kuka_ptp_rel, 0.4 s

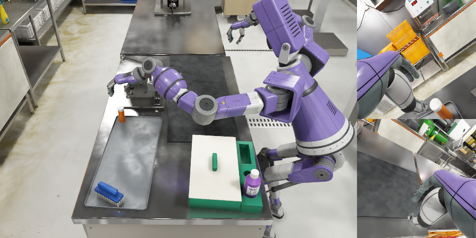R joints 150 77 -88 124 -97 76 -139, 484 -264 198, 10 2 -100, 98 15 10, 24, tips 15 27 124, 21 67 125, 4 67 125, -13 67 121. L joints 119 54 -64 70 43 -69 42, 704 464 166, 25 15 -96, -83 -47 -30, 54, tips 15 -12 125, 21 -81 125, 5 -81 125, -13 -82 122. Torso joints 317. Base. Camera -144 1280 958, 42 -65 -63, -84 -55 0

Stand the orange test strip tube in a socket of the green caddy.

R: PTP_REL {A1 -0.01, A2 0.09, A3 0.00, A4 0.00, A5 0.03, A6 -0.03, A7 -0.08}
R: GRIP(24.7)
L: PTP_REL {A1 -7.68, A2 2.95, A3 1.56, A4 -0.89, A5 8.04, A6 13.02, A7 -10.70}
L: GRIP(53.9)
